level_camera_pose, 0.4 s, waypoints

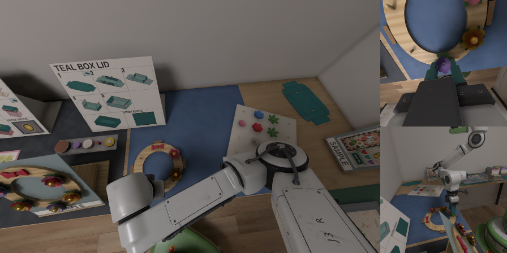R -127 525 -20, 0 100 0, 99 0 12, 34. Base. Head 29 66. Camera 574, 0 91 41, 100 0 0
R468631245500600500599500512034 B500500500 E500500

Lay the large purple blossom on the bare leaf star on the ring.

R468632245500600500599500512033
